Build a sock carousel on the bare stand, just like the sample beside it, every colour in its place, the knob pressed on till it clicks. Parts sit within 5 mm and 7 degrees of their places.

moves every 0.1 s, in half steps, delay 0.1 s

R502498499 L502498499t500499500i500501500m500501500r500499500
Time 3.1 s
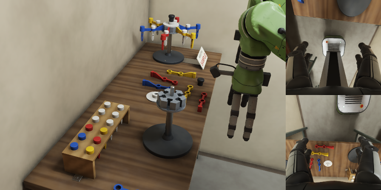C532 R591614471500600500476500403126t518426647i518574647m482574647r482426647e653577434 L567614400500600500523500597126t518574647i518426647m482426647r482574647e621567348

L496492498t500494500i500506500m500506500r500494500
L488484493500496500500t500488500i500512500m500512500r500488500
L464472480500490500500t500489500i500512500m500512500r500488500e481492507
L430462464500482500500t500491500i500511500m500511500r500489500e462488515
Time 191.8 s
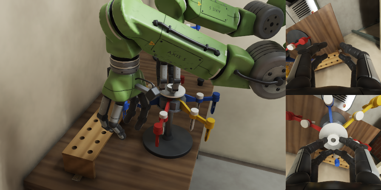C532 R521612434500600500511500401027t518479647i518521647m482509643r482491643e591568461 L494607379500600500431500428031t518523647i518476647m482477646r482523647e568568379

R501510502
hold
Rt500501500i500499500
hold
Rt500499499i500502499m500503500r500497500
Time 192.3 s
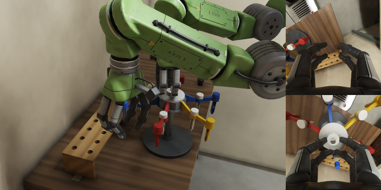C532 R521614434500600500511500401028t519478647i518522647m482510643r482491643e592569461 L494607379500600500431500428031t518523647i518476647m482477646r482523647e568568379

Rt500492500i500508500m500513502r500487502
R503500500t500490499i500510500m500516503r500484503
Rt500494500i500506500m500514503r500485503
R504496502t500499500i500501500m500509502
R504488502r500495501
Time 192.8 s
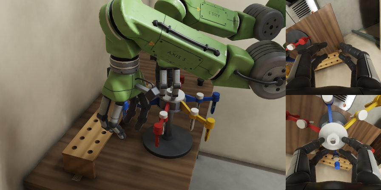C532 R521615434500600500511500401044t519470646i518530647m482525646r482475646e592569461 L494607379500600500431500428031t518523647i518476647m482477646r482523647e568568379

R502478503
R501458512500502500500r500498500
R500442527500504500500m500501500
R498446561500510500500
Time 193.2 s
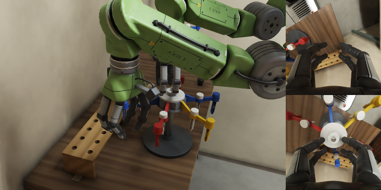C532 R521608435500600500510500401042t519471647i518529647m482528647r482472647e591565462 L494607379500600500431500428031t518523647i518476647m482477646r482523647e568568379

R496464597500516500500
R497484628500520500500
R499494644502522499500
R507500649502524499500
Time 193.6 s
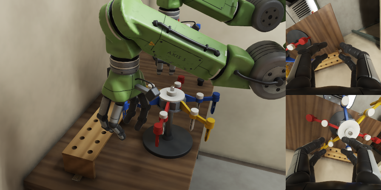C532 R520602456499600499499499400042t519471647i518529647m482529647r482471647e593563469 L494607379500600500431500428031t518523647i518476647m482477646r482523647e568568379

R515500645502524499500
R528504640502524499500e522494536 Le498502501
R539508635503526500500
R554528629503526500500
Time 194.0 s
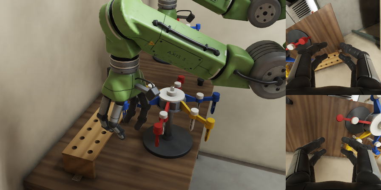C532 R523602486500600499481499402042t519471647i518529647m482529647r482471647e598562477 L494607379500600500431500428031t518523647i518476647m482477646r482523647e568568379

R567552622502524499500
R579578615502524499500
R593598610502524499500
R604610605502526499500
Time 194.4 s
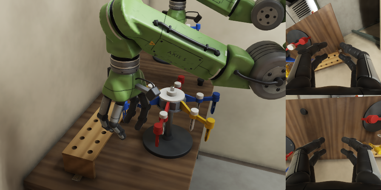C532 R537614510500600499464499407042t519471647i518529647m482529647r482471647e607571481 L494607379500600500431500428031t518523647i518476647m482477646r482523647e568568379

R612614599503526500500
R609612589503522500500
R601606574503520500500
R573588553503514500500
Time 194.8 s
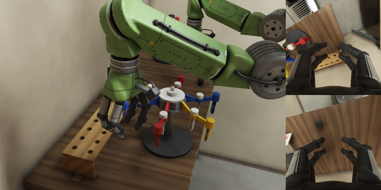C532 R558637530500600499450499414042t519471647i518529647m482529647r482471647e616579479 L494607379500600500431500428031t518523647i518476647m482477646r482523647e568568379

R548570532502510499500
R521540515
R508518504
R502504499503500500500
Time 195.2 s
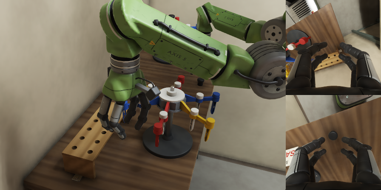C532 R567649536500600499444499417042t519471647i518529647m482529647r482471647e617582479 L494607379500600500431500428031t518523647i518476647m482477646r482523647e568568379

hold
R502500499
hold
hold
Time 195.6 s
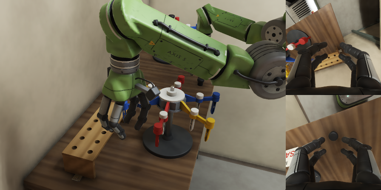C532 R567650536500600500444500417042t519471647i518529647m482529647r482471647e618582479 L494607379500600500431500428031t518523647i518476647m482477646r482523647e568568379

hold
R502502499
R502508499
R502524499
R502536499
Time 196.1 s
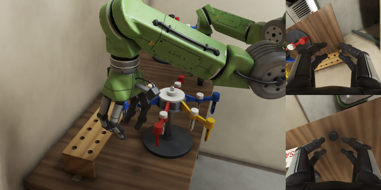C532 R566651536500600500444500417042t519471647i518529647m482529647r482471647e617582479 L494607379500600500431500428031t518523647i518476647m482477646r482523647e568568379

R500544500
R502542499
R502530499
R502516499
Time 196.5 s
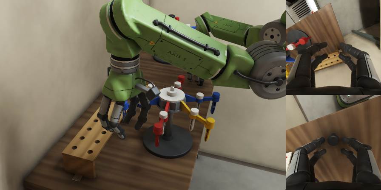C532 R566660536500600499444500417042t519471647i518529647m482529647r482471647e617584480 L494607379500600500431500428031t518523647i518476647m482477646r482523647e568568379

hold
hold
hold
R502500499t500506500i500495500m500494500r500506500
R502502499t500512500i500489500m500489500r500511500
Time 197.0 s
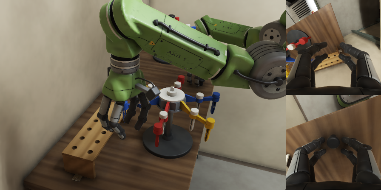C532 R566661536500600500444500417042t519471647i518529647m482529647r482471647e617584480 L494607379500600500431500428031t518523647i518476647m482477646r482523647e568568379

Rt500512500i500488500m500488500r500512500
R502498499t500513500i500488500m500488500r500512500
Rt500506500i500489500m500495500r500507500
Rt500500499i500500499m500494500r500505500
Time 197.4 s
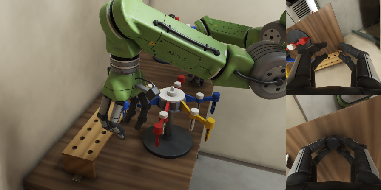C532 R566661536500600500444500417020t519484648i518519648m482516647r482484647e617584480 L494607379500600500431500428031t518523647i518476647m482477646r482523647e568568379

Rt500507497i500492497m500495498r500505498
Rt500516493i500480491m500483492r500516492
R501498502t500524489i500469485m500474485r500526485
R501496502t500525488i500465482m500475485r500525485
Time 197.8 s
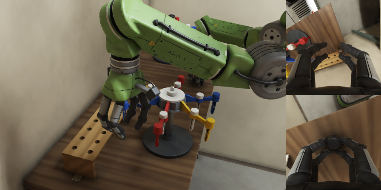C532 R566661536500600500444500417018t519485647i518519647m482506643r482494643e617584480 L494607379500600500431500428031t518523647i518476647m482477646r482523647e568568379

R502492499m500478488r500522488
R497484492t500520491i500468485m500482491r500518491
R483462477500504500500t500513494i500477490m500491496r500509496
R467436458500510500500t500510496i500481493m500495498r500505498
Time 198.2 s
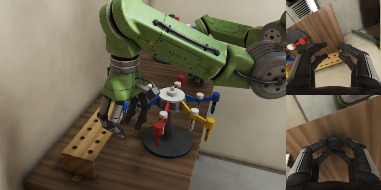C532 R566659535500600500444500417016t518486646i518519647m482505643r482495643e617584479 L494607379500600500431500428031t518523647i518476647m482477646r482523647e568568379

R444412430500516500500t500512496i500479492m500493497r500507497
R427400407500522500500t500515494i500476490m500489495r500510495
R419394393500524500500t500518492i500473488m500486493r500514493
R420392387498526501500t500520491i500471486m500483491r500517491
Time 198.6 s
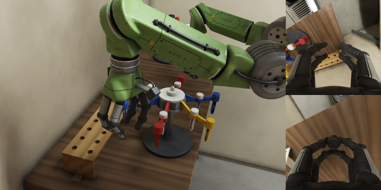C532 R554641520500600501434501425017t518485647i518518647m482505643r482494643e617581476 L494607379500600500431500428031t518523647i518476647m482477646r482523647e568568379

R426392381497526500500t500522489i500468484m500481489r500519489
R430392377496526501500t500524488i500465482m500479487r500522487
R438394374496526501500
R446402371497528500500
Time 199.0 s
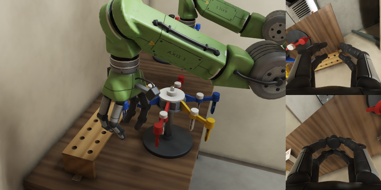C532 R539619496500600501422500438016t518486647i518518647m482505643r482495643e610575476 L494607379500600500431500428031t518523647i518476647m482477646r482523647e568568379

R453424368497528500500
R461448365497526500500
R467470363497526500500
R474486363498526501500
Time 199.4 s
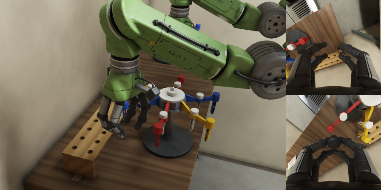C532 R530605469500600501411501454016t518486647i518518647m482505643r482495643e601569471 L494607379500600500431500428031t518523647i518476647m482477646r482523647e568568379

R481496373498524501500
R486500389497520502500
R490500415496516501500
R496500444497510500500
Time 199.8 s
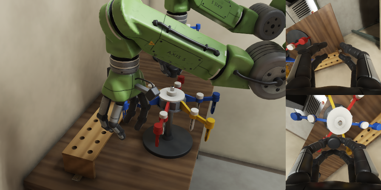C532 R525605444500600501405500468016t518486647i518518647m482505643r482495643e594570464 L494607379500600500431500428031t518523647i518476647m482477646r482523647e568568379

R500502470
R502506489498502501500t500521490i500469485m500482490r500518490
R502504499t500514494i499478491m500491496r500509496
Rt500511496i499482493m500495498r500505498
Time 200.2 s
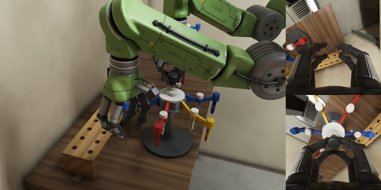C532 R525606439500600500404500472016t518486647i518518647m482505643r482495643e593571462 L494607379500600500431500428031t518523647i518476647m482477646r482523647e568568379

Ri499482493
Ri499482493
R503500500i499482493
hold
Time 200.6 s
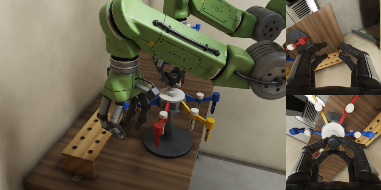C532 R525606439500600500404500472017t518485647i518518647m482506644r482494644e593571462 L494607379500600500431500428031t518523647i518476647m482477646r482523647e568568379

hold
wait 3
R502498503
hold
hold
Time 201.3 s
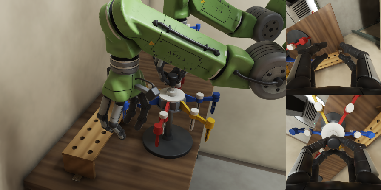C532 R525606439500600500404500472017t518485647i518518647m482506644r482494644e593571463 L494607379500600500431500428031t518523647i518476647m482477646r482523647e568568379

R504500502
hold
Ri499482493
R503500500i499482493
R506502501497500500500i499482493
R506502501i499482493
Ri499482493e503498500
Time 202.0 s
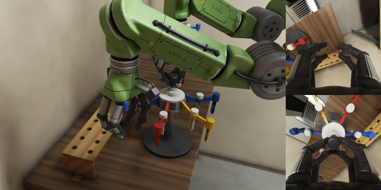C532 R525606439500600499404500472017t518485647i518518647m482506644r482494644e593572463 L494607379500600500431500428031t518523647i518476647m482477646r482523647e568568379

R503500500i498482493
Ri498482493e504492502 Le498502501
Ri498482493
Ri498482493
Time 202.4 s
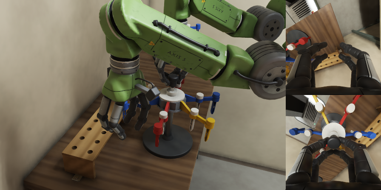C532 R525607439500600499404500472017t518485647i518518647m482506644r482494644e594570463 L494607379500600500431500428031t518523647i518476647m482477646r482523647e568568379

Rt501513495i498482493
Ri498482493
Ri498482493
R503500500i498482493
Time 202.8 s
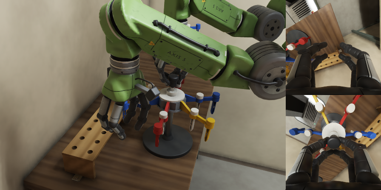C532 R525607439500600499404500472017t519485647i518518647m482506644r482494644e594570463 L494607379500600500431500428031t518523647i518476647m482477646r482523647e568568379

R503502500497500500500i498482493
R503504500i498482493
R501504502i498482493
R503506500i498482493
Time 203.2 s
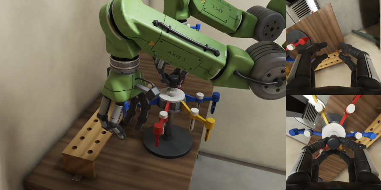C532 R525607439500600498404500472017t519485647i518518647m482506644r482494644e594571463 L494607379500600500431500428031t518523647i518476647m482477646r482523647e568568379

R504506502i498482493
R504508502i498482493
R503510500i498482493
R503512500i498482493
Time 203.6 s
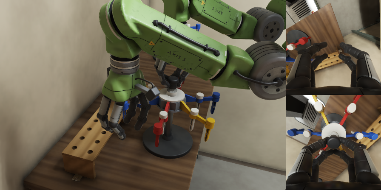C532 R525609439501600498404500472017t519485647i518518647m482506644r482494644e594573463 L494607379500600500431500428031t518523647i518476647m482477646r482523647e568568379

R503510500i499482493
Ri499482493
Ri499482493
Ri499482493
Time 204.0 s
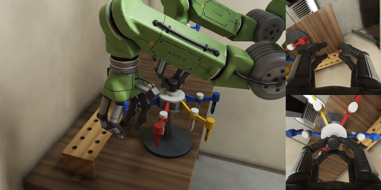C532 R525611439500600498404500472017t519485647i518518647m482506644r482494644e594574463 L494607379500600500431500428031t518523647i518476647m482477646r482523647e568568379

Ri499482493
R503500500i499482493
R503504500
R503508500
R503512500t500514494i499481492m500492496r500508496
R503516500t500516493i499477491m500489494r500511494e502502499
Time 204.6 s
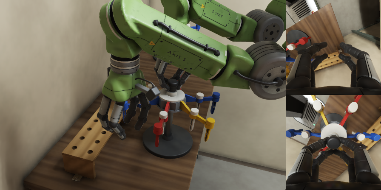C532 R525611439500600497404499472017t519485647i518518647m482506644r482494644e594574463 L494607379500600500431500428031t518523647i518476647m482477646r482523647e568568379

R503518500t500519491i499474489m500485492r500515492e503502500
R503518500t500523489i499470486m500481489r500519489e504504499
Rt500526487i500465482m500477486r500523486e502508499
Rt500528485i500462479m500473483r500526483
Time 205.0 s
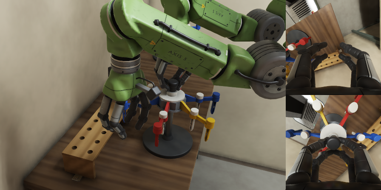C532 R525612439500600497404499472016t519485647i518517646m482505643r482495643e594574464 L494607379500600500431500428031t518523647i518476647m482477646r482523647e567568379

Rr500526483
R504516502m500474483
Rt500522490i500470486m500480488r500520488
R504512502t500508498i500489497m500493497r500507497
R503506500t500499500i500500501m500501500r500499500
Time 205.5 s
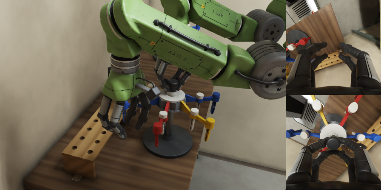C532 R525612439500600496404499472016t519485647i518517646m482505643r482494643e595574464 L494607379500600500431500428031t518523647i518476647m482477646r482523647e567568379

R503502500i500499500m500499500r500501500
R504498502i500499500m500499500r500501500
R504492502
R506492501t500502499m500498499 L504498499500500500500
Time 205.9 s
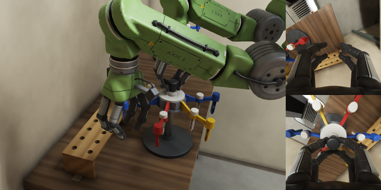C532 R525611439501600497404500472020t519483647i518519646m482507644r482493644e595573464 L494607379500600500431500428031t518523647i518476647m482477646r482523647e568568379

R504492499t500503499i500497499r500502499
R503494500 L504498502
hold
Rt500503499i500496498 L501498502
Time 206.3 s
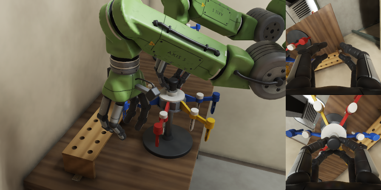C532 R525610439500600498404500472020t519483647i518519646m482506644r482493644e594573463 L494607379500600500431500428031t518523647i518476647m482477646r482523647e568568379

hold
Rt500504499i500495498
hold
R504496502i500497500m500503502r500497502
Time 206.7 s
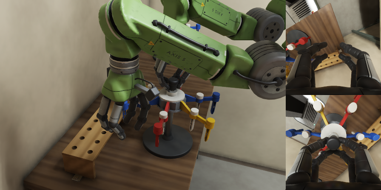C532 R525610439500600498404500472019t519484647i518519646m482506644r482493644e594573463 L494607379500600500431500428031t518523647i518476647m482477646r482523647e567568379

R504492502t500513495i500483494m500489495r500511495
R503490500t500522489i500470485m500476486r500524486
Rt499526486i500463479m500469480r500531480
R503500500m500471481
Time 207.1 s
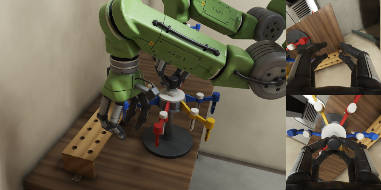C532 R525609439500600498404500472016t519486646i518518646m482505643r482495643e594572463 L494607379500600500431500428031t518523647i518476647m482477646r482523647e567568379

R501506502m500471481
R501510502
R501514502t501525487
R503516500
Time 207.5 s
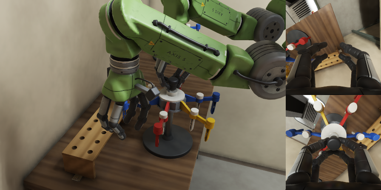C532 R525611439501600498404500472016t518486646i518518645m482505643r482495643e594573464 L494607379500600500431500428031t518523647i518476647m482477646r482523647e567568379

R503516500
R503516500
R504518502
Rt500526486i500466482
